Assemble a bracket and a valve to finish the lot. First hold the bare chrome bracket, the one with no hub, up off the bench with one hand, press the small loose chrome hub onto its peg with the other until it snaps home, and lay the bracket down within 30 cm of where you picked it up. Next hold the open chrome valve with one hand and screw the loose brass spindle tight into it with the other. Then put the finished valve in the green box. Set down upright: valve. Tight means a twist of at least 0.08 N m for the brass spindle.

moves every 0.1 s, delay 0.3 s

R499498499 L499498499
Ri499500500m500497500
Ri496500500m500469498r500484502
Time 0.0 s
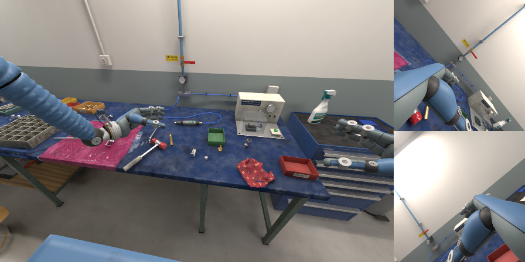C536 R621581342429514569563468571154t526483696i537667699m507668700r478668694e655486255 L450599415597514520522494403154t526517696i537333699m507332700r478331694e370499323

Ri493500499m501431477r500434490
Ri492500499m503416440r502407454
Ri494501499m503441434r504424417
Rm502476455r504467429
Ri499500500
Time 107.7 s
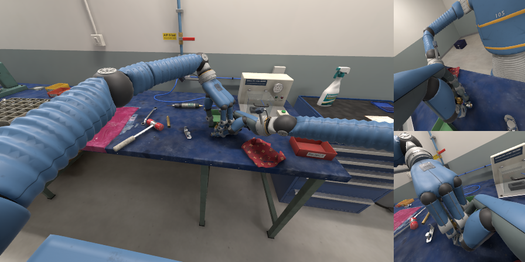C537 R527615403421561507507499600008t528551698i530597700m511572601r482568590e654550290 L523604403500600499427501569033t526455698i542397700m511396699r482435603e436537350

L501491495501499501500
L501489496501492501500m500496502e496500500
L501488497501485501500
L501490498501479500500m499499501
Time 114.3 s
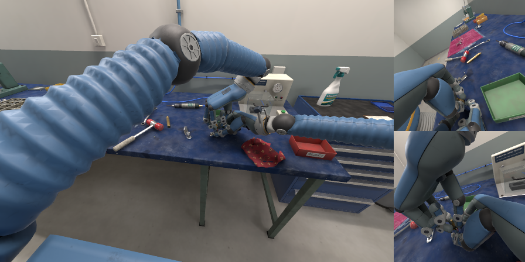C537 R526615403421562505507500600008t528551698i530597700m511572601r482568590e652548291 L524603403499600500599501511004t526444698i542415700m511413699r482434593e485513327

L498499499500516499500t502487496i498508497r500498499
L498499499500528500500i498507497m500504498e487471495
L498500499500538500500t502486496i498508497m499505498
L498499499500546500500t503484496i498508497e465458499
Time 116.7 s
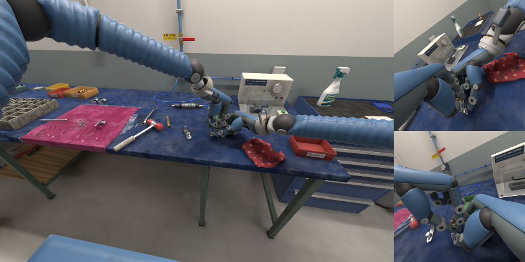C537 R527615403421562505507500600008t527551698i530597700m511572601r482568590e653547291 L525603403498600501420499441003t526443698i542415700m511413699r482431590e407497337

R498500498500500500500 L498500499498537498500e502569522
L498500499498539498500
R498500498 L498500499498543499500
L498500499498546499500
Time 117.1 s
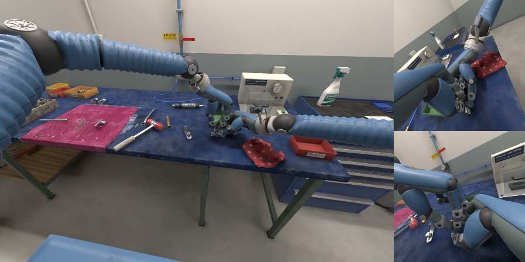C537 R527615403421562506507500600008t527551698i530597700m511572601r482568590e653548291 L525603403499600501403499475003t526443698i542415700m511413699r482431590e402515344

L499500499498549500500e566544516
L499500499499550500500
L500500498499547501500
L499500497499541501500
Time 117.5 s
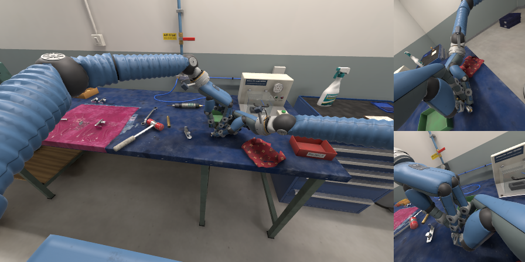C537 R527615403421562506507500600008t527551698i530597700m511572601r482568590e653548291 L524603403500600501401500516003t526443697i542415700m511413699r482431590e407527347

L499500497499530502500
L499500497499518502500
R497500498
hold
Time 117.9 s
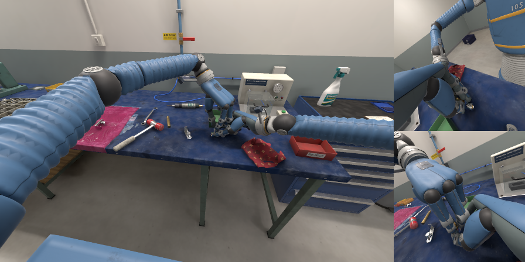C537 R527615403421562506507500600008t527551698i530597700m511572601r482568590e653548291 L524603403502600500424502565003t526443697i542415700m511413699r482431590e431536350

L498500497
hold
hold
Lt502492498i499505498m500503499
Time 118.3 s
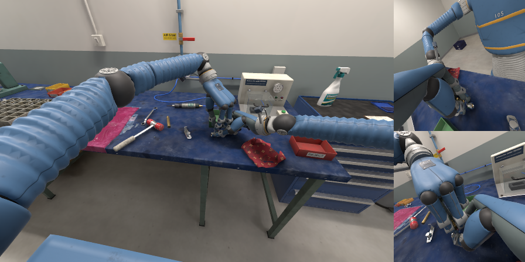C537 R527615403421561506507500600008t527551698i530597700m511572601r482568590e653548291 L524603403501600499429501570003t526443697i542415700m511413699r482431590e437537350

L498500497t500499500i500501500m500501500
Lt500501500i500498500m500498500
Lt500502500i500497500m500496500
Lt500503499i500495500m500495500
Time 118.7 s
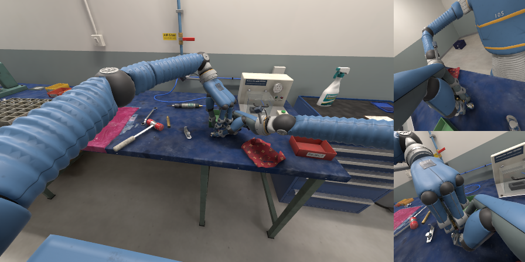C537 R527615403421561506507500600008t527551698i530597700m511572601r482568590e653548291 L524603403500600500428500570004t526444698i543415700m511414699r482431590e437536350

Lt501507499i500485501m500489500r500502504
Lt501512499i499482500m500485500r500502508
Lt501508501i499488500m500485501r500502508
Lt500501501i500496499m501486501r500501509
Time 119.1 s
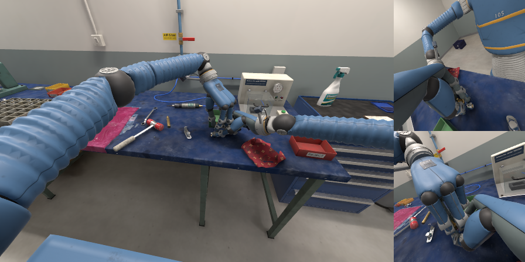C537 R527615403421561506507500600008t527551698i530597700m511572601r482568590e653548291 L524604403500600499428500570015t526449697i543408700m511408699r482431591e437536350

Lt500497501m501488502r500502508
Lr500502506
Lm500491502r500501503
L501495496
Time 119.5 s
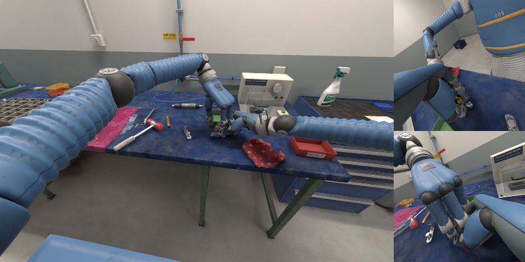C537 R527615403421561506507499600008t527551698i530597700m511572601r482568590e653549290 L524604403500600499428501569032t526455698i542397700m511398698r482434603e437537350

L501493496r500500501
L502490496501497501500
L502488496501490501500m501495501
R495499498 L501488497501483501500
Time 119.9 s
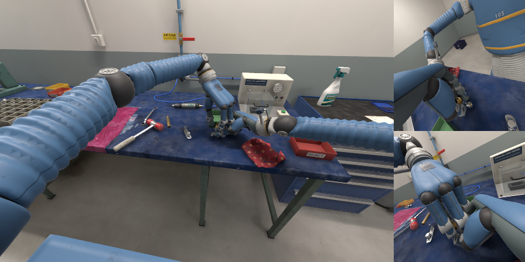C537 R527615403421560506508499600008t527551698i530597700m511572601r482568590e654550290 L524604403500600499428501569032t526454698i542397699m511395699r482435606e437537350

L500491498501478500500m500497501e468496501
L500494498500471500500e457498499
L499497498500461499500m499500501
L499498498500453499500m499502500
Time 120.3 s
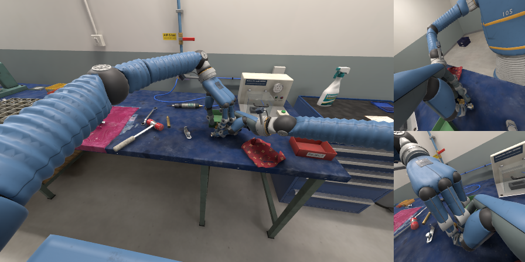C537 R527615403420560505507500600008t527551698i530597700m511572601r482568590e653548290 L524601403499600500419499559033t526454698i542397699m512392700r482435606e430534350

L498496499500450498500m500504499e441466487
L498496498500451497500m500504499e453457484
L498496498501454496500m500503499e466452482
L497497499501457497500m500502500
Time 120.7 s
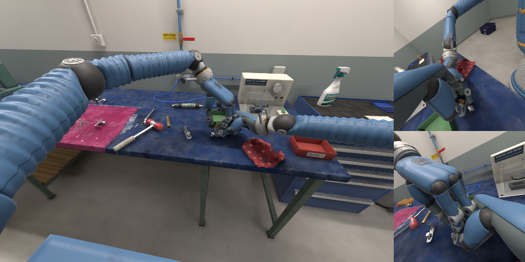C537 R527615403421561505507500600008t527551698i530597700m511572601r482568590e653548291 L525601403497600500402497518033t526454698i542397699m511394700r482435606e412527348

L498497499501460497500m500501500
R498499498 L498497500501462498500
L498498501501463499500e526438477
L498498501501463500500
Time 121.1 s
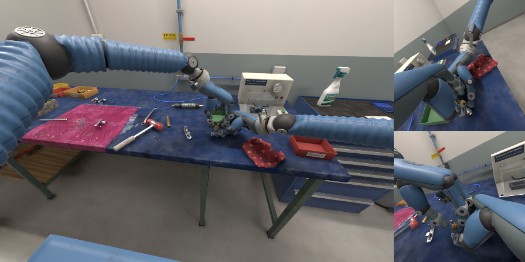C537 R527615403421561505507501600008t527551698i530597700m511572601r482568590e652546291 L525600403499600499404499470030t526454698i542397699m512398699r482435606e403509342

L498498500500464501500m499497501
L498498499500465501500
L497498499501465501500e579443461
L497497500501464502500
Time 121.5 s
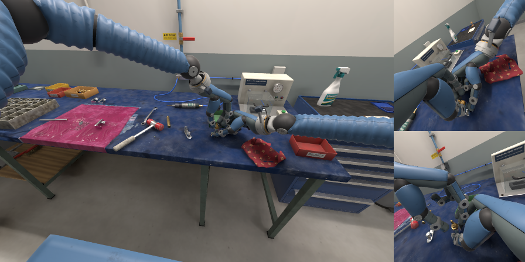C537 R527615403421561505507501600008t527551698i530597700m511572601r482568590e653546291 L525600403501600499424500435030t526454698i542397700m511398699r482435606e412488333

L497497500501463502500
L498497500501458502500
L498498500501453503500e588488465
L498498500501446503500e584501472
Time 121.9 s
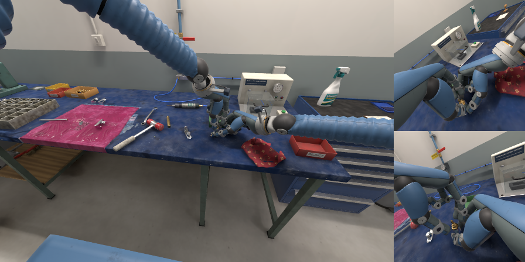C537 R527615403421561505507501600008t527551698i530597700m511572601r482568590e653547291 L525600403502600498454499411031t526454698i542397699m511397700r482435606e435470319

L498497500501441503500e578515482
L499498499501438503500e574527490
L500499498501437502500
L500500496500436502500e565549509
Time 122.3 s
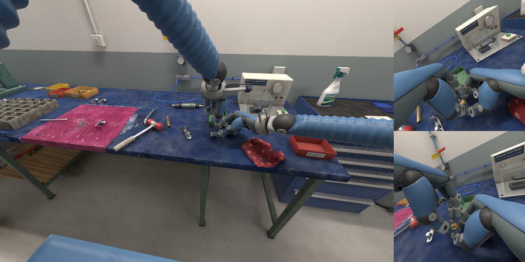C537 R527615403421562505507500600008t527551698i530597700m511572601r482568590e652547292 L524600404502600499506499400031t526454698i542397699m511397700r482435606e460466308

L501500495500436502500e558559518
L501500494499438502500e544568531
L502501494499442502500e531576541
L501502494498447501500e519580546
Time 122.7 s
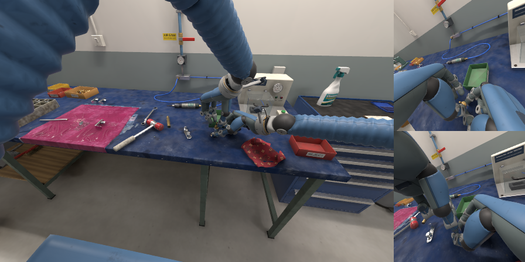C537 R526615403421562505507500600008t527551698i530597700m511572601r482568590e652547292 L523600405502600501569499428031t526454698i542397699m511397700r482435606e479476307

L500504495498456500500e512576542
L499507495498466500500e508569535
L499510495498473500500e505565529
L498511495499478500500e506560525
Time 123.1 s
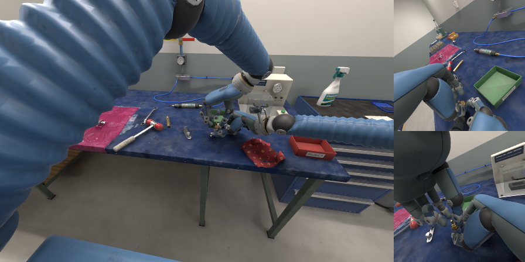C537 R526615403421562506507500600008t527551698i530597700m511572601r482568590e652548291 L524600404500600502597500474031t526454698i542397699m511397700r482435606e486491315

L498509495499484499500
hold
L498502496499497499500
hold
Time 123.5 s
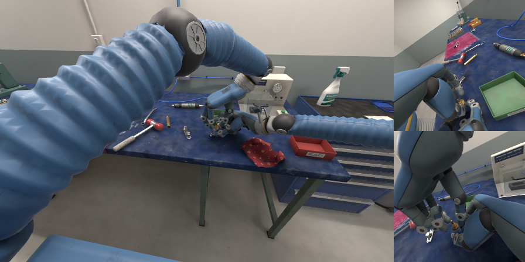C537 R526615403421562506507500600008t527551698i530597700m511572601r482568590e652548291 L524602404499600501600501508031t526454698i542397699m511397700r482435606e488510325

hold
hold
hold
Rt503518496i502481494 Lt500498500m500501500
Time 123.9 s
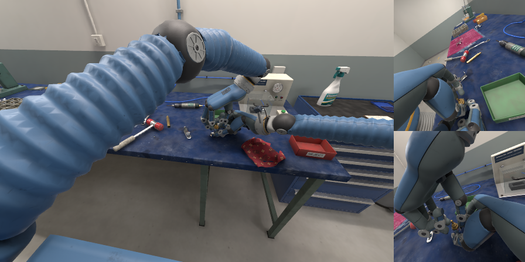C537 R526614403421562505507500600008t527551698i530597700m511572601r482568590e652547291 L524603403500600501599500510031t526454698i542397699m511397700r482435606e487511325

L498498498t500494500i499504500m500506500
hold
Lt500495500i500505500m500506500
Lt500495500i500504500m500506500
Lt500495500i500504500m500506500
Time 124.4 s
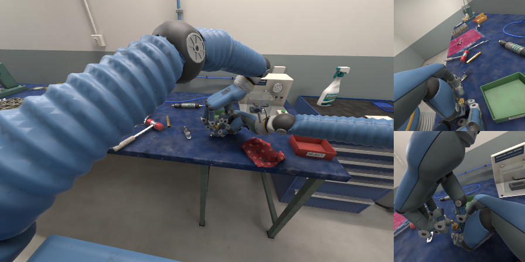C537 R526614403421562505507500600008t527550698i529597700m511572601r482568590e652547291 L524603403500600500599500510024t526450698i542399700m511400700r482435606e487511325

Lt500500499i500505500m500506499
Lt500501499i500505500m500506499
R498500498 Li500505500m500501500
Li500505500
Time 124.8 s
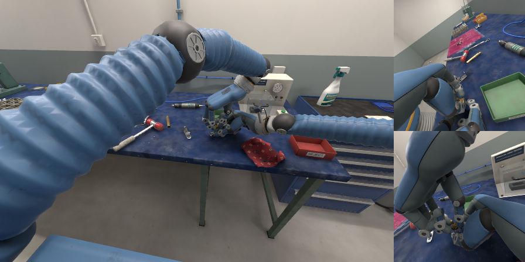C537 R526614403421562505507500600008t528550698i529597700m511572601r482568590e652547291 L524603403500600500599500510013t526445699i542404700m511408700r482435606e487511325

Li500505500
Li500505500
Lt500497500i500501499m500502499
Lt501494499i499502499m500503499r500500496
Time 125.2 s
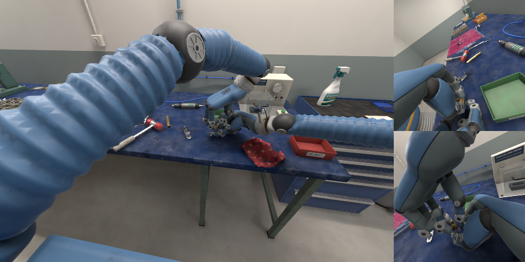C537 R526614403421562505507500600008t528550698i529597700m511572601r482568590e652547291 L524603403500600500599500510011t526447698i542410700m511410700r482435606e487511325

Lt501493498i499503498m500505498r500500495
Lt501493498r500500495
Lt500493498i499504499m500506498r500500495
Lt500492498r500500495
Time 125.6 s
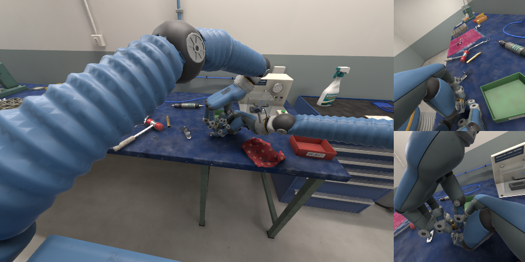C537 R526614403421562506507500600008t528550698i529597700m511572601r482568590e652547291 L524603403500600500599500510009t527445698i542412700m511410700r482435604e487511325

Rt501518495 Lt500491498m500507497r500499496
Lt501490498r500499496
Lr500499496
Lt500488497i499505498m499508496r500499496
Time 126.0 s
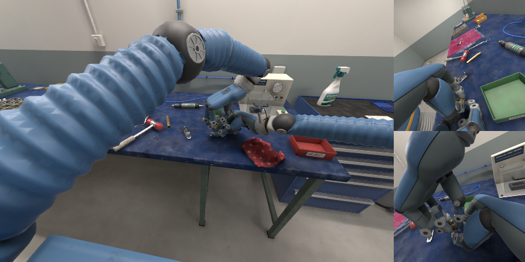C537 R526614403421562506507500600008t528550698i529597700m511572601r482568590e652547291 L524603403500600500599500510008t527445697i541413699m511410700r482435597e488511326

Lt500488496m499509496r500498497
hold
L498499498500505500500t501491497i499503499m500508496r499498498
L499499498500514500500
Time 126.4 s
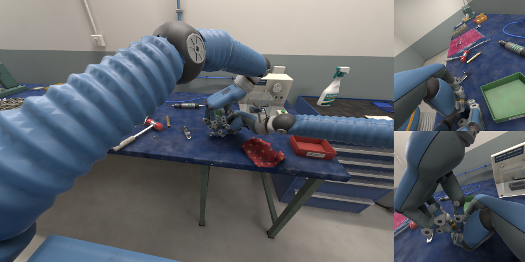C537 R526614403421562506507500600008t527550698i529597700m511572601r482568590e652547291 L524603403500600500599500510007t526444698i541413699m511410700r482434592e488511326

L498499499500526499500t501489497e487473498
L498499499500536499500t501488496i499504498m499508496e470463502
L498499499500544499500t501485496i499506498m499509496e460458504
L500499499500550499500
